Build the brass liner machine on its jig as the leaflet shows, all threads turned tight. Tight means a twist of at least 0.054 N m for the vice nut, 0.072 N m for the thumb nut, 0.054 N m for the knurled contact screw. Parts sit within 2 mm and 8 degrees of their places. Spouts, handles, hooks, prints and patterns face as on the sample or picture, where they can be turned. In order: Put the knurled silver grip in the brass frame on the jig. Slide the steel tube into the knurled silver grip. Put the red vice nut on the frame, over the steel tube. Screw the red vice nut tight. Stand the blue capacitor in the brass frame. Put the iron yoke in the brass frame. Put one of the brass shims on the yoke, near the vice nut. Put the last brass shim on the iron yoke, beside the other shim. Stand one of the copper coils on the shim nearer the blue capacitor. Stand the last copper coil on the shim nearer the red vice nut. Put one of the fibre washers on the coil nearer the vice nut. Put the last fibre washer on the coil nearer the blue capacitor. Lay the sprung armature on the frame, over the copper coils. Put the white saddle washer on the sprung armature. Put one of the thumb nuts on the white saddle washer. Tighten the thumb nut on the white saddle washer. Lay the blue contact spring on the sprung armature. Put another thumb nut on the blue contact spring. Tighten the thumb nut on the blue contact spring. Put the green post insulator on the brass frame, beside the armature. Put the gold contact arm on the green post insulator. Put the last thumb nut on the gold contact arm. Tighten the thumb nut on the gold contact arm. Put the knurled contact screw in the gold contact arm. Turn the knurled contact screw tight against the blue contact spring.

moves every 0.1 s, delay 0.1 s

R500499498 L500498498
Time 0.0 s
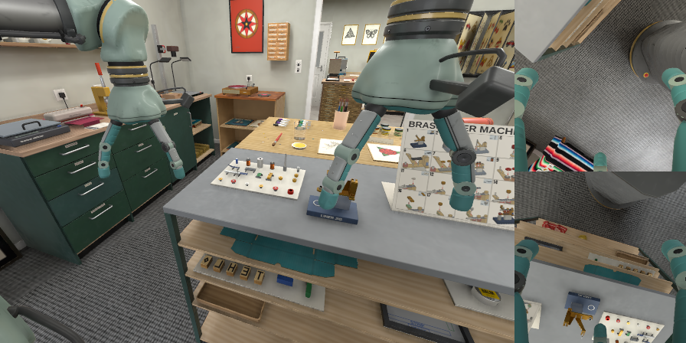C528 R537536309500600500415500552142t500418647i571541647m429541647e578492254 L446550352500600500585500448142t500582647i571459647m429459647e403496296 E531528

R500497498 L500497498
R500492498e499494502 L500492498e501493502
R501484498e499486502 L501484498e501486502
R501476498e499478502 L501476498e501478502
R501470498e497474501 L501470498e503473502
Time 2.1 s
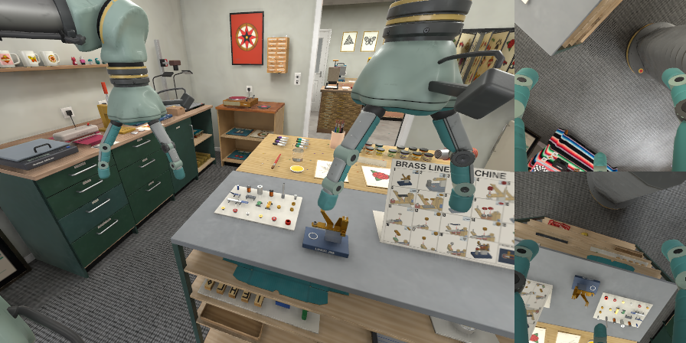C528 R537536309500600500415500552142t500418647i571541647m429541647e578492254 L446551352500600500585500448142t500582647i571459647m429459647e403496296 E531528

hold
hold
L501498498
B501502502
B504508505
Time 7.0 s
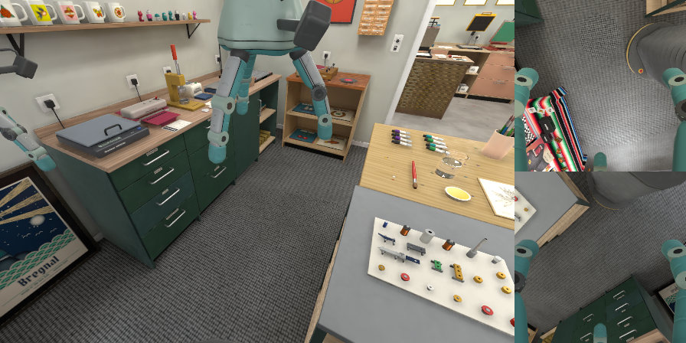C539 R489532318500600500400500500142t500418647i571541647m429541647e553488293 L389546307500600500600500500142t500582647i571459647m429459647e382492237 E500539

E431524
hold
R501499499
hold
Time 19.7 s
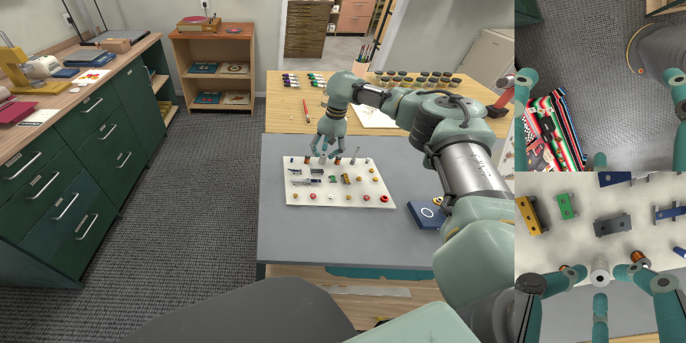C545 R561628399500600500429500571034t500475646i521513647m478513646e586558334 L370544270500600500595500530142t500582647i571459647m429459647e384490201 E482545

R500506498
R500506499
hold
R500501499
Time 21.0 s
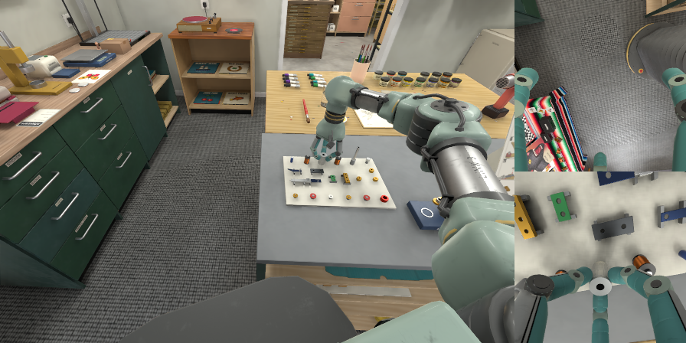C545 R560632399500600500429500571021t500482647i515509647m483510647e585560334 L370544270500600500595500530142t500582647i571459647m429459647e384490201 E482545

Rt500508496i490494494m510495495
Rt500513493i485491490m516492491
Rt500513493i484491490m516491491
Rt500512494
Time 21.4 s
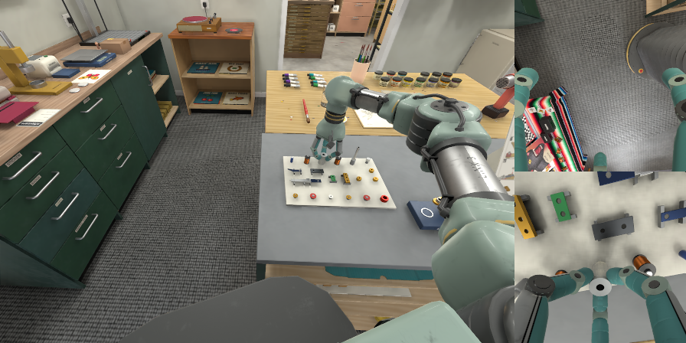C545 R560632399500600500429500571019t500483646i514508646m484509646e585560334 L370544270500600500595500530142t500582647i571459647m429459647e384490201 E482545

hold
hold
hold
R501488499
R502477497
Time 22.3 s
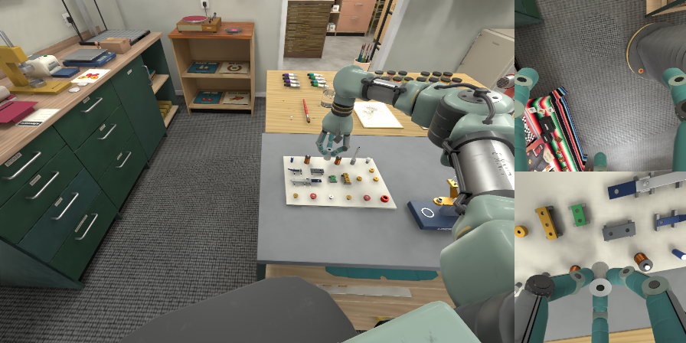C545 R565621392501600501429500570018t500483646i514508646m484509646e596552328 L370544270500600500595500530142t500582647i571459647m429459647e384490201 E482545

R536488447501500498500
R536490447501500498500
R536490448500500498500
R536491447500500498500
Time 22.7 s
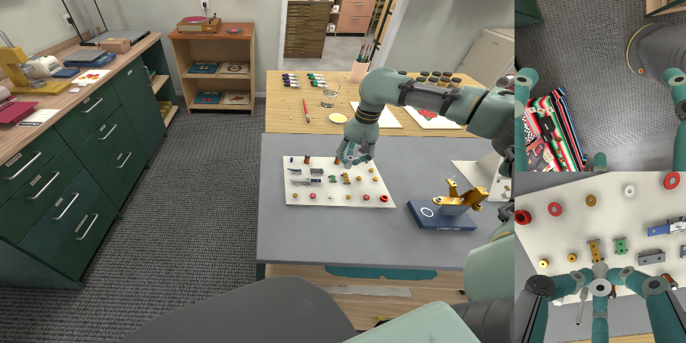C545 R577617375503600503429500571018t500483646i514508646m484509646e614550314 L370544271500600500595500530142t500582647i571459647m429459647e384490201 E482545

R536492447500500497500
R536493446501500497500
R536494447
R536495447501500498500
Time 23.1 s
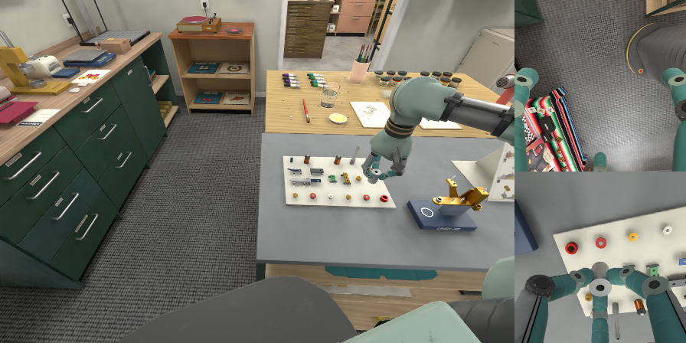C545 R588615359506600504429502571018t500483646i514508646m484509646e625551302 L370544271500600500595500530142t500582647i571459647m429459647e384490201 E482545

R536495447501500498500
R536497447501500497500
R537502453
R537511462500500498500e514515451
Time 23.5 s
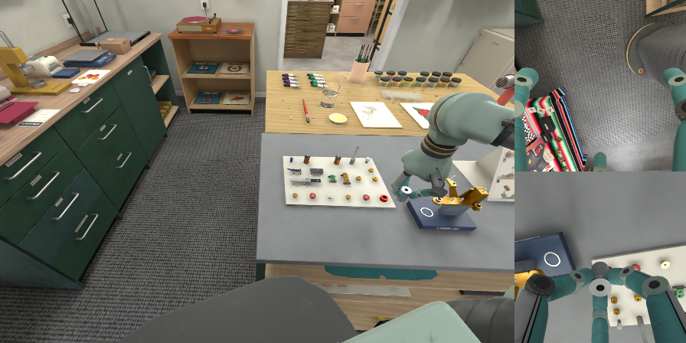C545 R601614341509599506429502571018t500483646i514508646m484509646e635556282 L370544271500600500595500530142t500582647i571459647m429459647e384490202 E482545

R532521482500500498500e507511472
R524528500e502509490
R516527511e499501505
R510520512e498500508
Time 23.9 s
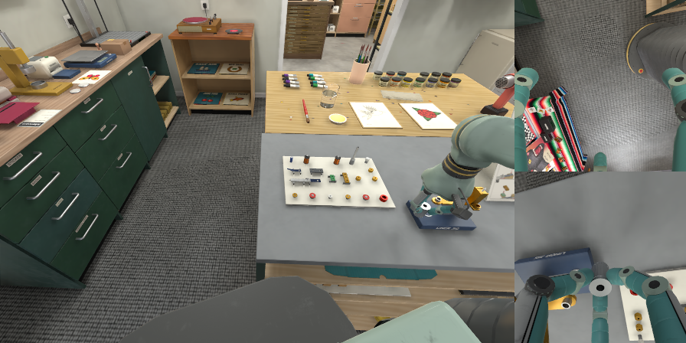C545 R612623336511599506429503571018t500483646i514508646m484509646e638560271 L370544271500600500595500530142t500582647i571459647m429459647e383490203 E482545

R506510507t500511495m517491491
hold
hold
hold
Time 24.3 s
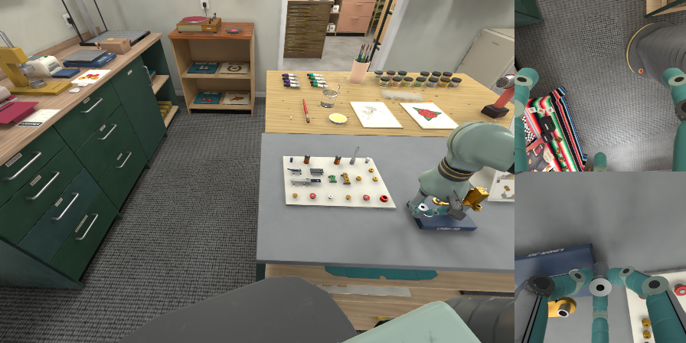C545 R614626338511599506429504571018t500483646i514508646m484509646e638560271 L370544271500600500595500530142t500582647i571459647m429459647e384490202 E482545

R499498498
R500499499
R504499501
R510499502
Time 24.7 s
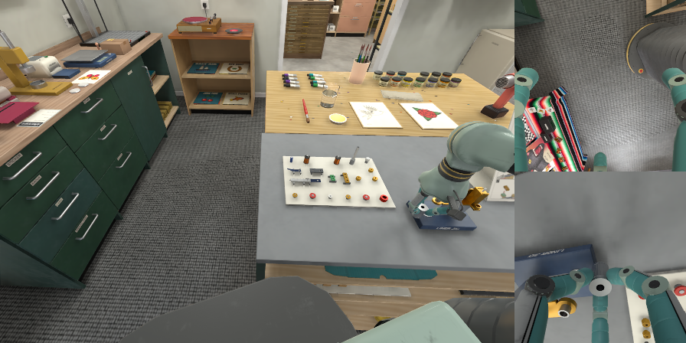C545 R614626338511599506429503571018t500483646i514508646m484509646e638560271 L370544271500600500595500530142t500582647i571459647m429459647e384490202 E482545

R514499503 L500499498
R516499503
R515499503
R515499504
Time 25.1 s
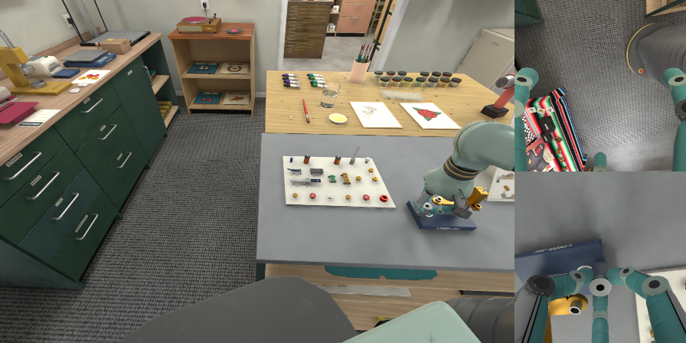C545 R619627339511599506429503571018t500483646i514508646m484509646e638560271 L370544271500600500595500530142t500582647i571459647m429459647e384490202 E482545

R514499504
R513498504
R509498502
hold
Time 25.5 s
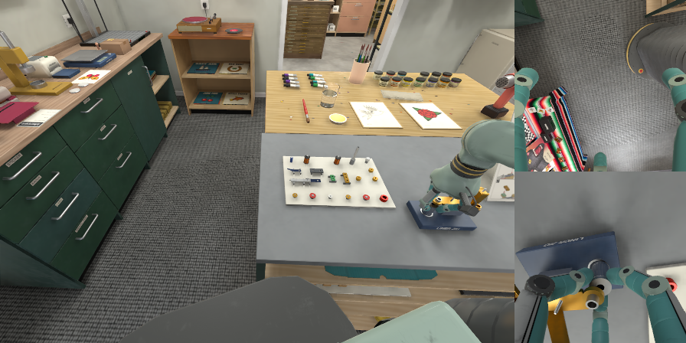C545 R624627341511599506429503571018t500483646i514508646m484509646e638560270 L370544271500600500595500530142t500582647i571459647m429459647e384490202 E482545

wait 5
R499498499
hold
R499498499500499500500
hold
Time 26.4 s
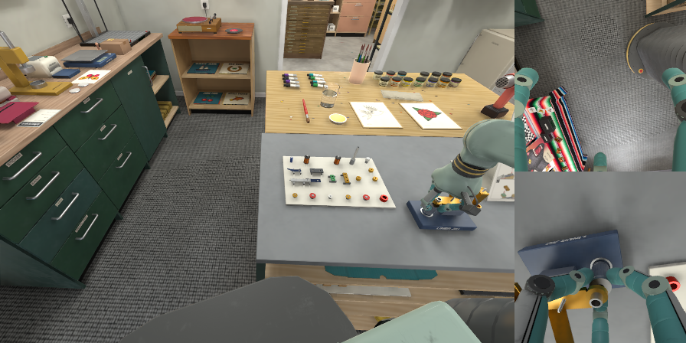C545 R624627341511599506429503571018t500483646i514508646m484509646e638560270 L370544271500600500595500530142t500582647i571459647m429459647e384490202 E482545

hold
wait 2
R500500500
R500501500
R500502500
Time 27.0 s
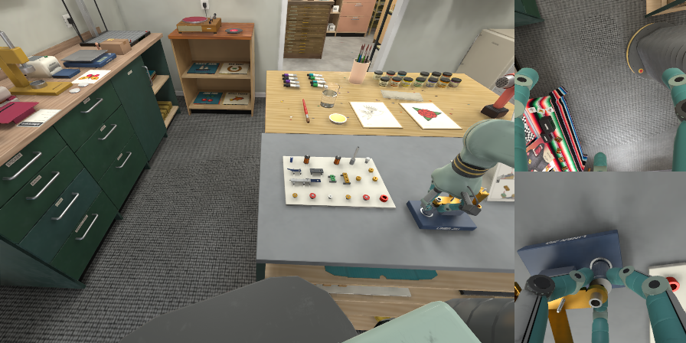C545 R624627341511599506429503570018t500483646i514508646m484509646e638560271 L370544271500600500595500530142t500582647i571459647m429459647e384490202 E482545

R499502499
R498501498
R497500497
R497500497
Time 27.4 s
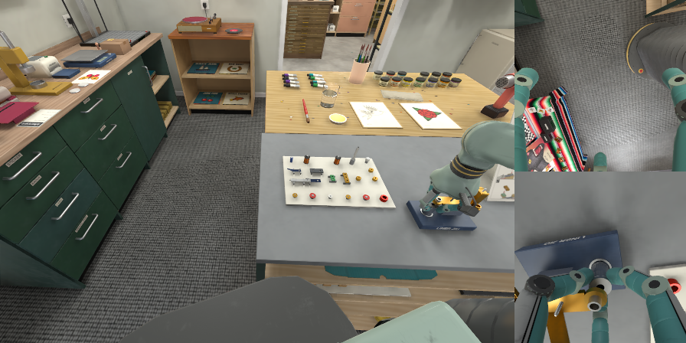C545 R623628341511599506429504570018t500483646i514508646m485509646e638560271 L370544271500600500595500530142t500582647i571459647m429459647e384490202 E482545

R497499497
R498499498
hold
hold
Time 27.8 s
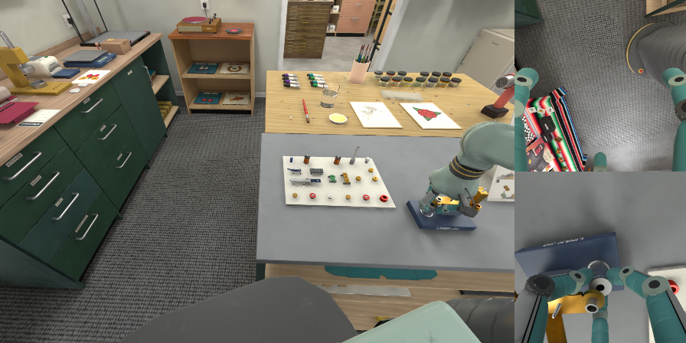C545 R623628341511599506429504570018t500483646i514508646m484509646e638560271 L370544271500600500595500530142t500582647i571459647m429459647e384490202 E482545

R499498499
hold
hold
hold
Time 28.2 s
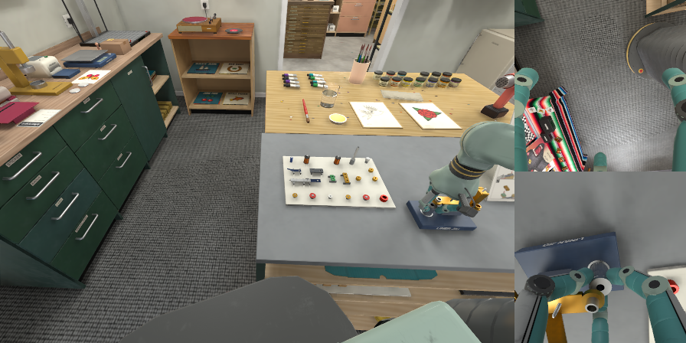C545 R623628341511599506429504570018t500483646i514508646m484509646e638560271 L370544271500600500595500530142t500582647i571459647m429459647e384490202 E482545

hold
Ri484493491
hold
hold
Rt500508497i489494494m512494494
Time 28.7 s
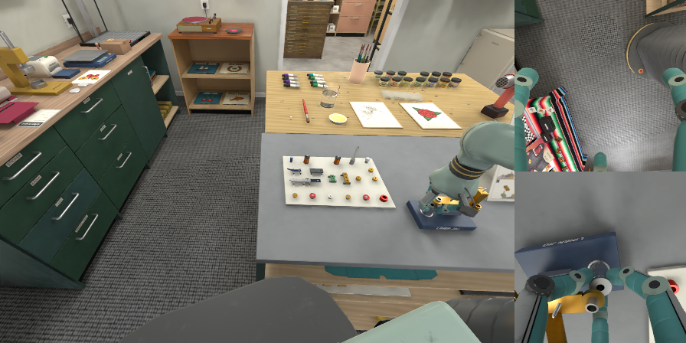C545 R623628341511599506429504570018t500483646i514508646m484509646e638560271 L370544271500600500595500530142t500582647i571459647m429459647e383490202 E482545

Rt500502499i497498498m504498498
Rt500499500i501500500m499500500
Rt500498500i502501500m498501500
Rt500497500i502502500m497502500
Rt500496500i504503500m497502500
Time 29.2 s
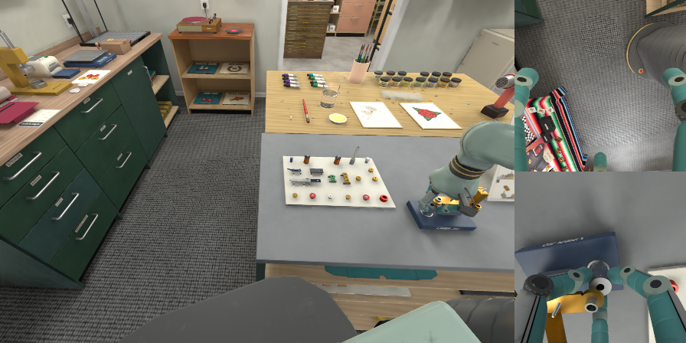C545 R623628341511599506429504570023t500480646i516509647m482510646e638560271 L370544271500600500595500530142t500582647i571459647m429459647e384490202 E482545

Rt500494500i506504500m495503500
hold
Rm498502500
hold
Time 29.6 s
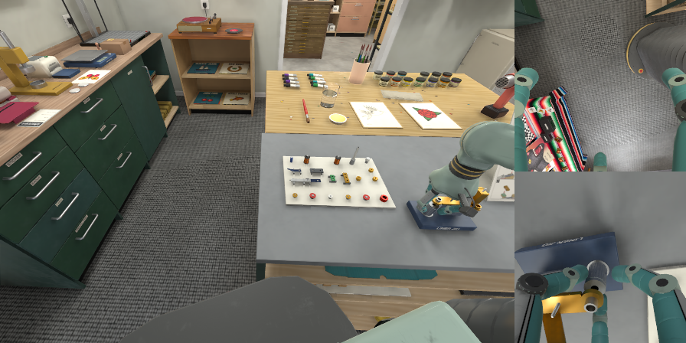C545 R623628341511599506429504570035t500474646i521513647m478512646e638560271 L370544271500600500595500530142t500582647i571459647m429459647e384490202 E482545

R499499498i501500500
R492499496
R484499493
R477499491
R474497490
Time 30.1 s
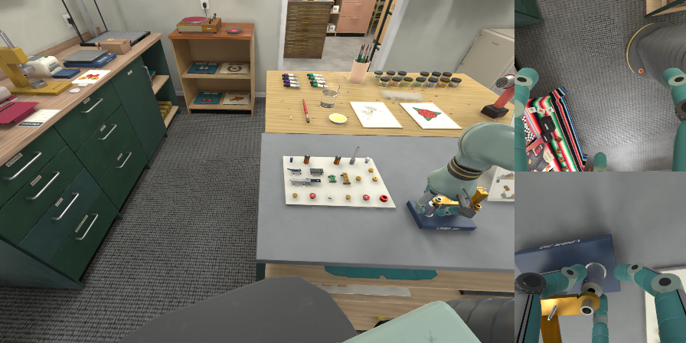C545 R620628340511599506429504570036t500474646i522513647m478513646e638560271 L370544271500600500595500530142t500582647i571459647m429459647e384490202 E482545

R475494489
R477490487
R482486485
R486483484
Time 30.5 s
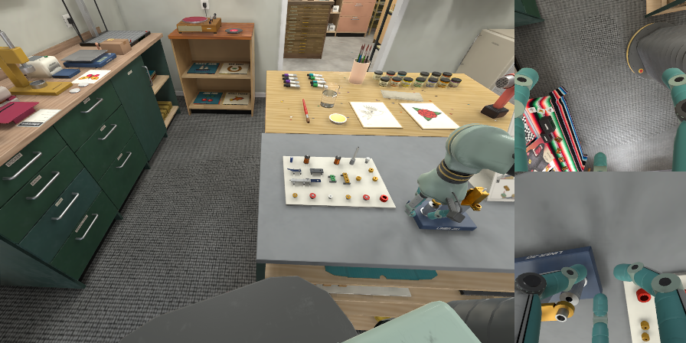C545 R612627337511599506429504570036t500474646i523513647m478513646e638559271 L370544271500600500595500530142t500582647i571459647m429459647e384490202 E482545

R490483486
R493486488
R496491493
hold
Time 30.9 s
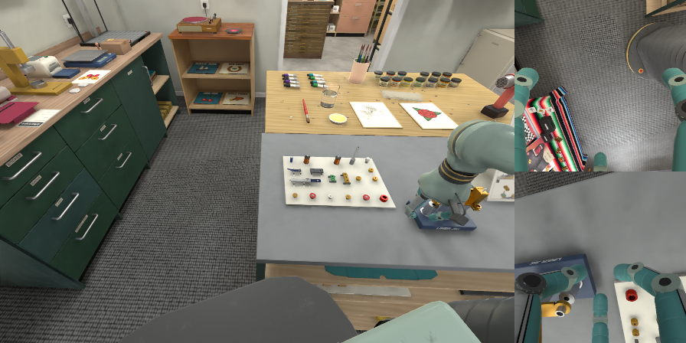C545 R608622332511599506429503570036t500474646i523513647m478513646e639559269 L370544271500600500595500530142t500582647i571459647m429459647e384490202 E482545

R499498499
hold
hold
R497496508500499501500t500505500i496498500m504497500
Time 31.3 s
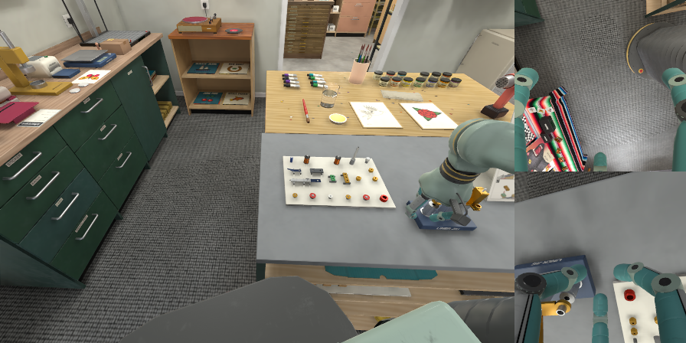C545 R608621331511599506429504570036t500474646i523513647m478513646e639559268 L370544271500600500595500530142t500582647i571459647m429459647e384490202 E482545

R494493520
R488489538499499502500t500505500i496498500m504497500
R484486551498499502500t500505500i496497500m504498500
R481484560498499503500t500504500i496497500m504498500
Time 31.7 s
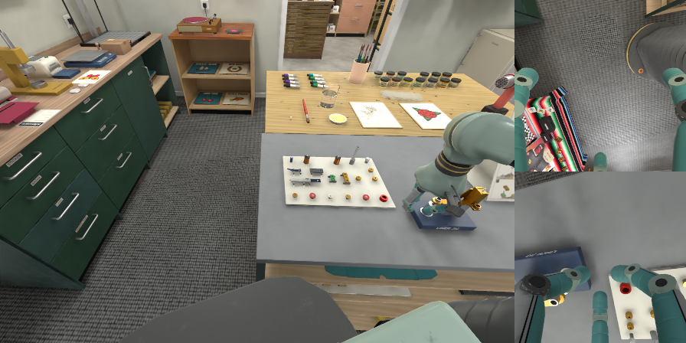C545 R606619338510599506428503569028t500479646i519511647m481511647e637558275 L370544271500600500595500530142t500582647i571459647m429459647e384490202 E482545

R481483563498500503500t500503499i496497498m504498498
R481483563499500503500t500501500i498499500m502499500e469484557
R481484563499500503500t500504499i495498498m505497498e465483556
R481486564500499503500t500507497i491495496m509495496e460483556
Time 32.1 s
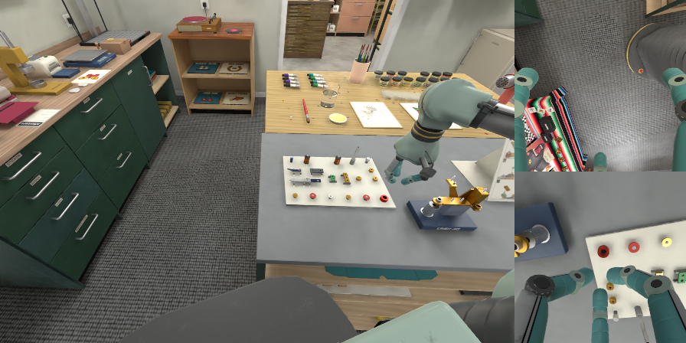C545 R600614359506600502428503569018t500483646i515508646m485509646e629553295 L370544271500600500595500530142t500582647i571459647m429459647e384490202 E482545

R481489564499499502500t500501500i499499500m501499500
R480491564499499502500t500497501i503502502m497502502
R481493563499499502500
R484499554500499502500
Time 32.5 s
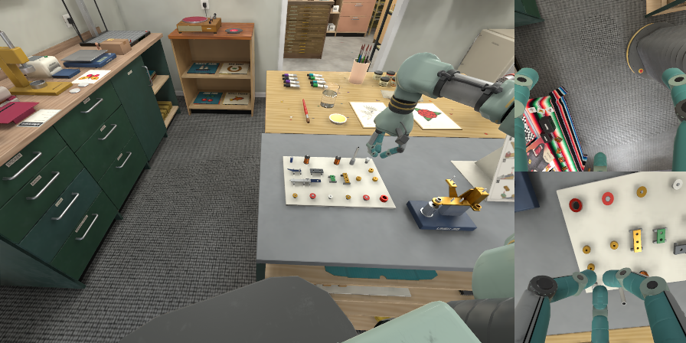C545 R593611381502600501427501568012t500485645i512507645m488507645e614548314 L370544271500600500595500530142t500582647i571459647m429459647e384490201 E482545

R488506541500500502500
R493512523
R498515509
R500511501
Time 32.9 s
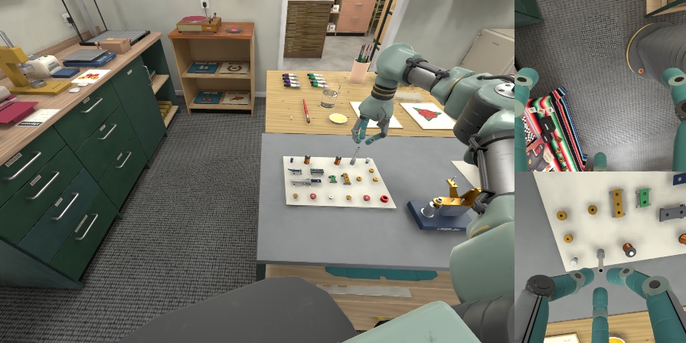C545 R588612397500600499426500568017t500483646i514508646m486508646e598550327 L370544270500600500595500530142t500582647i571459647m429459647e384490201 E482545

hold
hold
hold
hold
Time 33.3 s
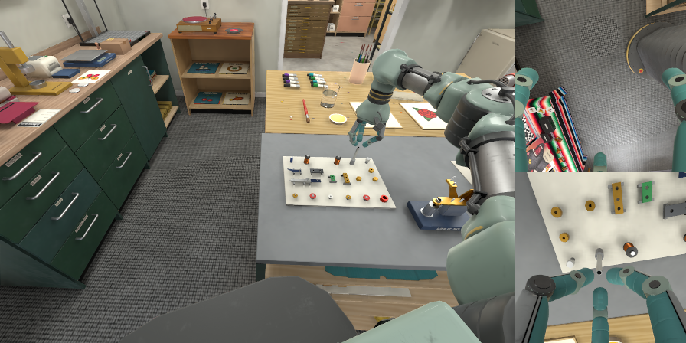C545 R588615398500600500427500568017t500483646i514509646m486508646e597552328 L370544270500600500595500530142t500582647i571459647m429459647e384490201 E482545

R500500498
R501502498
R501504497
R501505498
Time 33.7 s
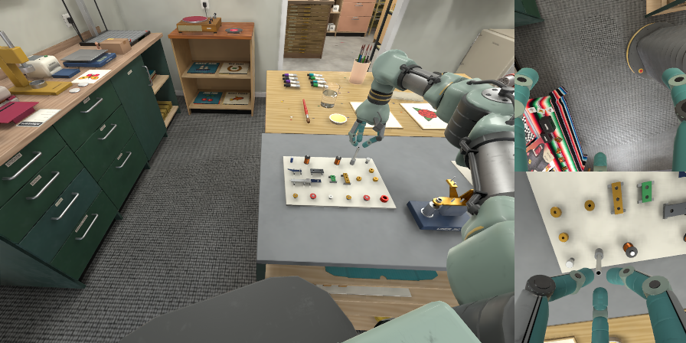C545 R588616398500600500427500568017t500483646i514509646m486508646e597552328 L370544270500600500595500530142t500582647i571459647m429459647e384490201 E482545

R500506498
R500506499
R500506499
R500505499
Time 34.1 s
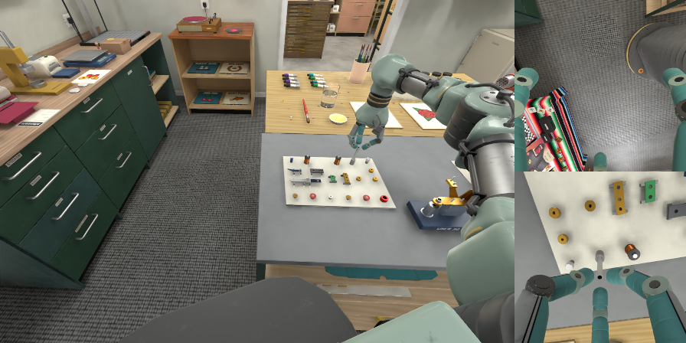C545 R588618398500600500427500568017t500483646i514509646m486508646e597553328 L370544270500600500595500530142t500582647i571459647m429459647e384490201 E482545

R500505498
R500505498
R500504498
hold
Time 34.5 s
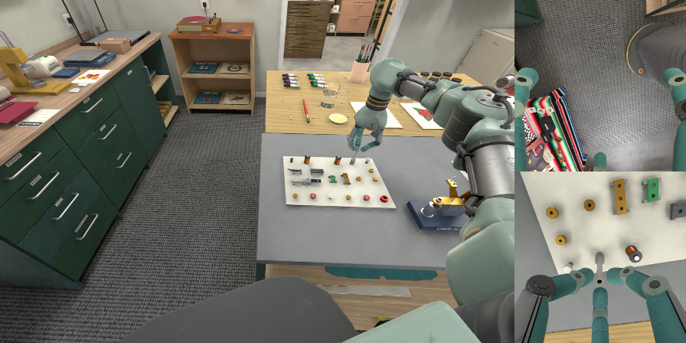C545 R588621398500600500427500568017t500483646i514509646m486508646e597555328 L370544270500600500595500530142t500582647i571459647m429459647e384490201 E482545

hold
hold
Rt500504500i496497500m504498500
hold
Rt500504500i496497500m504497500
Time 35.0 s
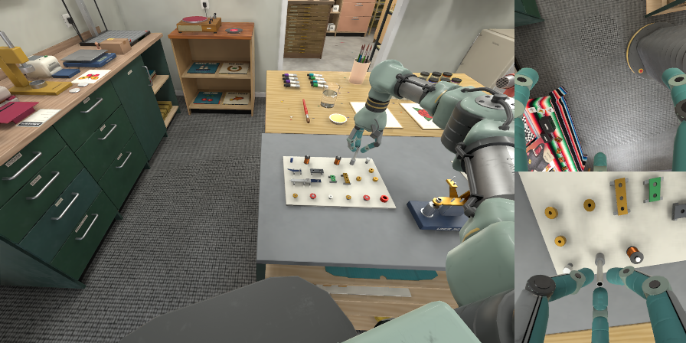C545 R588621398500600500427500568016t500484646i514508647m486508647e597555328 L370544270500600500595500530142t500582647i571459647m429459647e384490201 E482545

Rt500504500i495497500m504497500
Rt500504500i495498500m504497500
Rt500504501i495498500m505498500
Rt500501499i496498498m504498498
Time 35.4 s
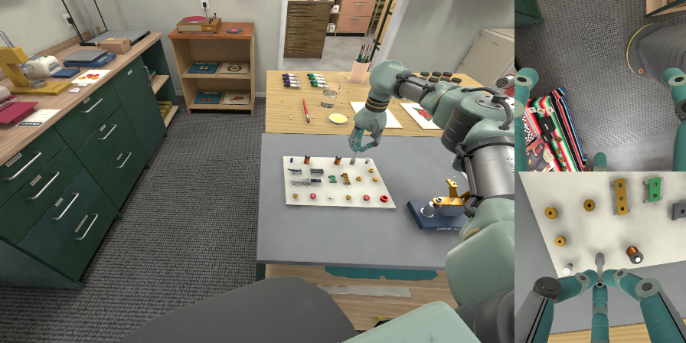C545 R588621398500600500427500568006t500489646i509505647m491505647e597555328 L370544270500600500595500530142t500582647i571459647m429459647e384490201 E482545

Rt500505496i492495494m509495494
Rt500509494i487492491m513492491
Rt500510494i486493491m513493491
Rt500510495i487493492
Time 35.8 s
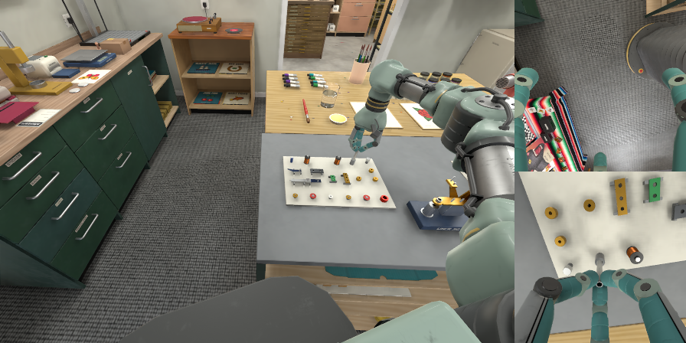C545 R588621398500600500427500568003t500489646i508504646m492504646e597555328 L370544270500600500595500530142t500582647i571459647m429459647e384490201 E482545

hold
hold
hold
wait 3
R500488498
